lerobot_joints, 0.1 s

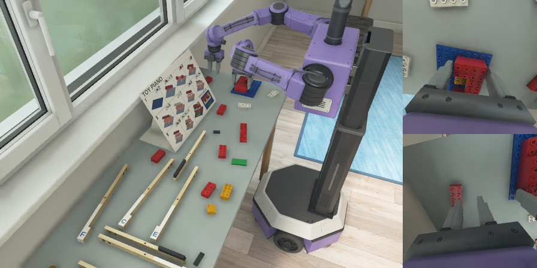R joints 96 24 71 68 -51 -92 -21, 607 -139 811, 0 0 -100, -100 -1 0, 32. L joints 97 -8 67 75 -53 -82 13, 444 -125 774, 0 0 -100, 100 1 0, 72. Torso joints 657. Base. Camera 12 1337 1763, 31 -68 -66, -91 -41 -1
{"right_j1.pos": 95.7, "right_j2.pos": 24.0, "right_j3.pos": 71.3, "right_j4.pos": 68.5, "right_j5.pos": -51.5, "right_j6.pos": -91.7, "right_j7.pos": -21.2, "right_grip.pos": 34, "left_j1.pos": 97.0, "left_j2.pos": -8.0, "left_j3.pos": 66.9, "left_j4.pos": 74.6, "left_j5.pos": -52.9, "left_j6.pos": -81.6, "left_j7.pos": 12.7, "left_grip.pos": 77, "t1.pos": 657.5, "forward.pos": 0.0, "left.pos": 0.0, "turn_left.pos": 0.0}

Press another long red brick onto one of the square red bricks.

{"right_j1.pos": 95.7, "right_j2.pos": 23.9, "right_j3.pos": 71.2, "right_j4.pos": 68.2, "right_j5.pos": -51.4, "right_j6.pos": -91.7, "right_j7.pos": -20.9, "right_grip.pos": 76, "left_j1.pos": 97.2, "left_j2.pos": -7.9, "left_j3.pos": 66.9, "left_j4.pos": 74.9, "left_j5.pos": -52.8, "left_j6.pos": -81.6, "left_j7.pos": 12.8, "left_grip.pos": 82, "t1.pos": 658.0, "forward.pos": 0.0, "left.pos": 0.0, "turn_left.pos": 0.0}
